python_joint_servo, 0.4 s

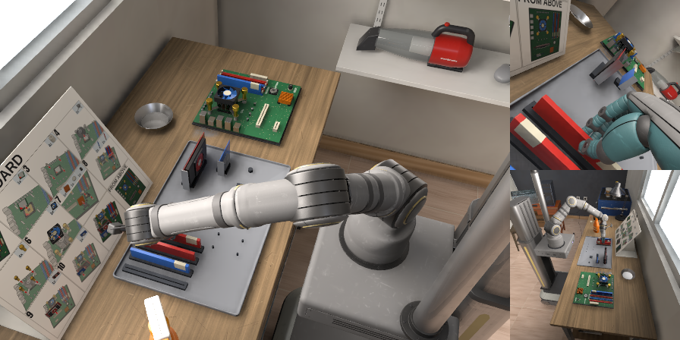R joints -61 49 -44 88 -2 69 114, 474 120 43, 0 -1 -100, 1 -100 1, 3, tips 13 32 105, 20 47 106, 6 47 106. Torso joints 495. Base. Camera 153 622 926, 18 -63 -76, -95 -31 3
arm.servo_j([-1.061, 0.858, -0.769, 1.534, -0.043, 1.204, 1.996])
arm.gripper.move(0.003)
arm.move_thumb(0.013, 0.032, 0.105)
arm.move_index(0.020, 0.047, 0.106)
arm.move_middle(0.006, 0.047, 0.106)
torso.move(0.495)
base.move(0.000, 0.000, 0.000)

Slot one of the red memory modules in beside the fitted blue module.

arm.servo_j([-1.060, 0.655, -0.876, 1.589, -0.151, 1.276, 1.873])
arm.gripper.move(0.000)
arm.move_thumb(0.014, 0.043, 0.100)
arm.move_index(0.019, 0.041, 0.104)
arm.move_middle(0.005, 0.042, 0.103)
